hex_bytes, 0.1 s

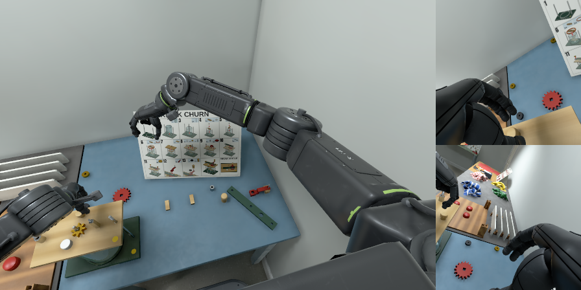R -215 475 413, -18 96 -20, -98 -16 12, 46, tips 13 10 104, 20 68 105, 5 69 105, -9 34 55, -18 33 50. L -362 542 218, 0 100 -3, 58 -2 -82, 27, tips 12 -19 105, 20 -59 105, 5 -59 105, -8 -34 55, -18 -33 49. Base. Camera 809, 0 79 62, 100 0 0

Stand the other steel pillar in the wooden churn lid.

8008008008008008006FA80080080080080080080080080080080080080080080092B7FE7FC80C7F98F4A9E800800800800800800800800800800800800800800800800800800
